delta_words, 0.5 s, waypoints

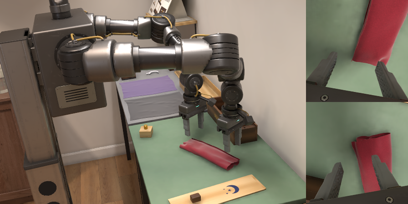R 216 686 1112, 0 100 0, -75 0 -66, 50. L 94 687 1257, 0 100 0, -75 0 -66, 67. Base. Camera 749, -4 40 91, 99 10 0

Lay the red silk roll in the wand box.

R left 15 up 6 near 32 tipaway 0 open 48 L left 36 up 6 near 14 tipaway 0 open 29 B500500500
